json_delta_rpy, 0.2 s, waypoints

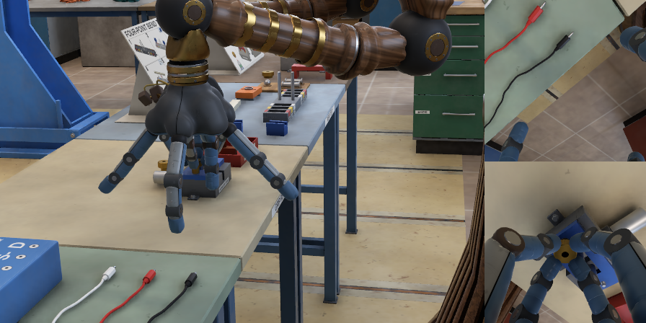R 568 66 881, 0 0 -100, 8 -100 0, 21, tips 0 -21 178, 21 0 178, 0 20 178, -20 0 178. L 441 500 949, 0 0 -100, -2 -100 0, 162, tips 0 91 179, 144 0 160, 0 -91 179, -146 0 158. Base. Camera 107 1605 1352, 22 -93 -29, -98 -22 -4

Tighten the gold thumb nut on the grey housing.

{"right": {"position": {"x": 0.1, "y": -0.1, "z": 1.2}, "rotation": {"roll": -0.1, "pitch": 0.1, "yaw": -9.4}, "grip": 0.03, "thumb": {"thumb_x": 0.0, "thumb_y": 9.4, "thumb_z": -5.2}, "index": {"index_x": -14.6, "index_y": 0.9, "index_z": -7.9}, "middle": {"middle_x": 0.0, "middle_y": -13.9, "middle_z": -7.9}, "ring": {"ring_x": 14.5, "ring_y": -0.1, "ring_z": -7.9}}, "left": {"position": {"x": 0.0, "y": 0.3, "z": -0.2}, "thumb": {"thumb_x": 0.0, "thumb_y": 0.0, "thumb_z": 0.2}, "index": {"index_x": 3.4, "index_y": 0.0, "index_z": -3.3}, "middle": {"middle_x": 0.0, "middle_y": 0.1, "middle_z": 0.1}, "ring": {"ring_x": 0.0, "ring_y": 0.0, "ring_z": 0.2}}, "base": {"forward": 0.1, "left": 0.0, "turn_left": 0.0}}
